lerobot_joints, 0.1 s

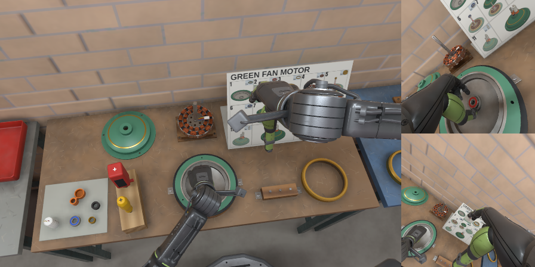R joints 128 17 -83 96 92 -97 79, 427 5 1260, 0 0 -100, 100 0 0, 96, tips 15 -12 123, 24 105 124, 6 106 125, -10 40 67, -21 39 59. L joints 17 22 -37 116 2 -85 42, 450 118 815, 3 0 -100, -100 -1 -3, 22, tips 16 -21 124, 15 -72 125, 6 -44 72, -10 -41 63, -21 -40 57. Torso joints 431. Base. Camera 139 171 1799, 45 -6 -89, -13 -99 0
{"right_j1.pos": 127.9, "right_j2.pos": 16.7, "right_j3.pos": -82.9, "right_j4.pos": 95.6, "right_j5.pos": 91.6, "right_j6.pos": -97.3, "right_j7.pos": 79.0, "right_grip.pos": 100, "right_thumb_x.pos": 15.0, "right_thumb_y.pos": -12.3, "right_thumb_z.pos": 123.0, "right_index_x.pos": 23.7, "right_index_y.pos": 105.4, "right_index_z.pos": 124.3, "right_middle_x.pos": 6.1, "right_middle_y.pos": 106.3, "right_middle_z.pos": 125.3, "right_ring_x.pos": -10.1, "right_ring_y.pos": 39.8, "right_ring_z.pos": 66.9, "right_little_x.pos": -21.1, "right_little_y.pos": 38.7, "right_little_z.pos": 59.4, "left_j1.pos": 16.6, "left_j2.pos": 21.5, "left_j3.pos": -37.2, "left_j4.pos": 115.6, "left_j5.pos": 2.1, "left_j6.pos": -85.2, "left_j7.pos": 42.1, "left_grip.pos": 23, "left_thumb_x.pos": 15.8, "left_thumb_y.pos": -21.1, "left_thumb_z.pos": 124.5, "left_index_x.pos": 15.5, "left_index_y.pos": -72.2, "left_index_z.pos": 125.2, "left_middle_x.pos": 6.4, "left_middle_y.pos": -43.7, "left_middle_z.pos": 72.3, "left_ring_x.pos": -9.6, "left_ring_y.pos": -41.1, "left_ring_z.pos": 62.5, "left_little_x.pos": -21.3, "left_little_y.pos": -40.1, "left_little_z.pos": 56.9, "t1.pos": 431.0, "forward.pos": 0.0, "left.pos": 0.0, "turn_left.pos": 0.0}

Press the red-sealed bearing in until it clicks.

{"right_j1.pos": 127.9, "right_j2.pos": 16.7, "right_j3.pos": -82.9, "right_j4.pos": 95.6, "right_j5.pos": 91.6, "right_j6.pos": -97.3, "right_j7.pos": 79.0, "right_grip.pos": 100, "right_thumb_x.pos": 14.9, "right_thumb_y.pos": -12.0, "right_thumb_z.pos": 123.1, "right_index_x.pos": 23.1, "right_index_y.pos": 105.6, "right_index_z.pos": 124.3, "right_middle_x.pos": 5.9, "right_middle_y.pos": 106.3, "right_middle_z.pos": 125.3, "right_ring_x.pos": -10.2, "right_ring_y.pos": 39.5, "right_ring_z.pos": 67.3, "right_little_x.pos": -21.6, "right_little_y.pos": 38.5, "right_little_z.pos": 60.0, "left_j1.pos": 16.9, "left_j2.pos": 21.4, "left_j3.pos": -37.0, "left_j4.pos": 116.1, "left_j5.pos": 2.4, "left_j6.pos": -86.0, "left_j7.pos": 41.9, "left_grip.pos": 23, "left_thumb_x.pos": 15.7, "left_thumb_y.pos": -21.4, "left_thumb_z.pos": 124.4, "left_index_x.pos": 15.4, "left_index_y.pos": -72.3, "left_index_z.pos": 125.1, "left_middle_x.pos": 6.4, "left_middle_y.pos": -43.7, "left_middle_z.pos": 73.6, "left_ring_x.pos": -9.6, "left_ring_y.pos": -41.0, "left_ring_z.pos": 64.0, "left_little_x.pos": -21.2, "left_little_y.pos": -40.0, "left_little_z.pos": 58.4, "t1.pos": 430.9, "forward.pos": 0.0, "left.pos": 0.0, "turn_left.pos": 0.0}
